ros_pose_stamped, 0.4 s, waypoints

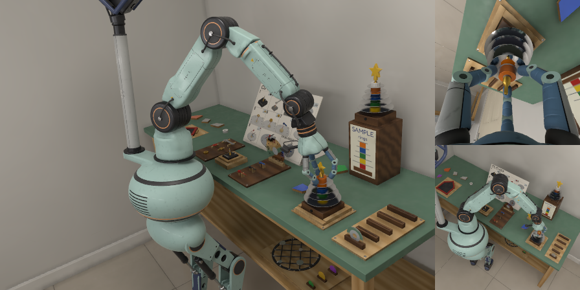R 109 -555 128, 4 -25 -97, 98 -16 9, 41, tips 0 -29 147, 24 14 146, -25 14 147. Base. Camera -850 -1127 742, 62 68 -39, 68 -71 -15
pose: {position: {x: 0.1088, y: -0.5547, z: 0.1278}, orientation: {x: 0.760, y: 0.637, z: -0.063, w: 0.110}}
gripper: {position: 0.0414}
thumb: {thumb_x: 0.0000, thumb_y: -0.0290, thumb_z: 0.1470}
index: {index_x: 0.0243, index_y: 0.0145, index_z: 0.1463}
middle: {middle_x: -0.0251, middle_y: 0.0141, middle_z: 0.1470}
base: {forward: 0.0000, left: 0.0000, turn_left: 0.000}

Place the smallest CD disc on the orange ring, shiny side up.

pose: {position: {x: 0.1012, y: -0.5645, z: 0.1792}, orientation: {x: 0.762, y: 0.634, z: -0.069, w: 0.112}}
gripper: {position: 0.0349}
thumb: {thumb_x: 0.0000, thumb_y: -0.0229, thumb_z: 0.1470}
index: {index_x: 0.0203, index_y: 0.0115, index_z: 0.1473}
middle: {middle_x: -0.0201, middle_y: 0.0111, middle_z: 0.1470}
base: {forward: 0.0000, left: -0.0001, turn_left: 0.000}
